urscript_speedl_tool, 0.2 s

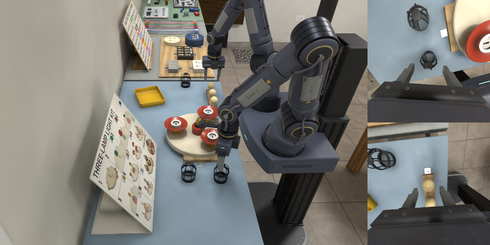R 166 759 1362, 0 100 0, 100 0 3, 55. L 160 751 755, 0 100 0, 33 0 94, 74. Base. Camera 854, 1 61 79, 100 -2 0

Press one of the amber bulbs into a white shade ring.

speedl(in_tool([-0.001, 0.000, 0.019, 0.00, 0.00, 0.00]), a=5) # right
rq_move(127) # right
speedl(in_tool([0.000, 0.000, 0.000, 0.00, 0.00, 0.00]), a=5) # left
rq_move(83) # left
set_base([0.000, 0.000, 0.00])
